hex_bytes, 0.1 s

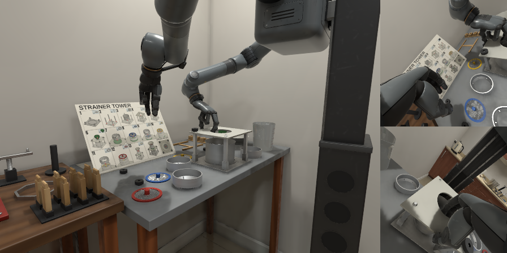R 83 167 1003, -2 100 -5, 75 -2 -66, 46, tips 17 13 124, 26 75 125, 6 76 125, -14 43 56. L -129 64 768, 0 100 -4, 39 -3 -92, 35, tips 17 -21 124, 26 -73 125, 6 -73 125, -13 -40 66. Base. Camera 312, 0 15 99, 100 0 0

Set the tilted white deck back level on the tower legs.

8007FB81B800800800ACB800800800800800800800800800800800800800800800800800800A13800800800800800800800800800800800800800800800
